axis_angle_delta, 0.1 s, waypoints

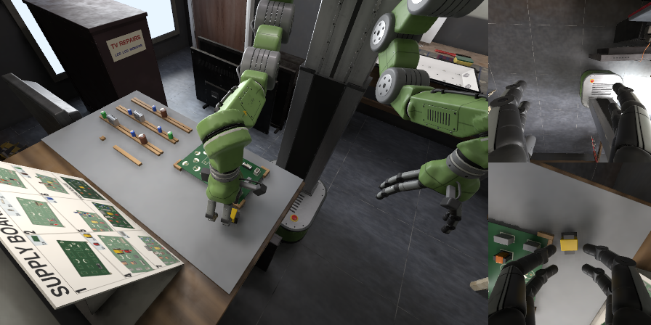R 621 -4 65, 0 0 -100, 95 32 0, 40, tips 19 -27 146, 18 28 146, -18 28 146, -18 -28 146. L 370 379 117, 0 0 -100, 0 -100 0, 126, tips 18 74 147, 18 -74 147, -18 -74 147, -18 74 147. Base. Camera 844 175 579, -56 -33 -76, -57 82 5

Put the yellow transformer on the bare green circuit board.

right position: 0.0 0.0 -1.4; rotation: -0.13 -0.39 0.91 0.4; gripper: 4.0; thumb: 0.0 0.1 0.0; index: 0.0 0.0 0.0; middle: 0.0 0.0 0.0; ring: 0.0 0.0 0.0
left position: 0.0 0.0 0.0; rotation: 0.43 -0.89 0.12 0.1
base: 0.0 0.1 0.0
